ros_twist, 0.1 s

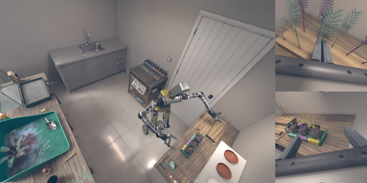R 568 -209 187, 61 75 -26, 77 -63 0, 110. L 488 662 101, 67 60 -43, 67 -75 0, 3. Base. Camera 805 -892 1475, -62 30 -73, 33 94 11

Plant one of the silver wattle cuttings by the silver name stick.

right_twist: {linear: {x: 0.000, y: 0.000, z: 0.000}, angular: {x: 0.00, y: 0.00, z: 0.00}}
right_gripper: {position: 0.110}
left_twist: {linear: {x: -0.001, y: -0.013, z: 0.174}, angular: {x: 0.00, y: 0.00, z: 0.00}}
left_gripper: {position: 0.006}
cmd_vel: {linear: {x: 0.000, y: 0.000}, angular: {z: 0.00}}
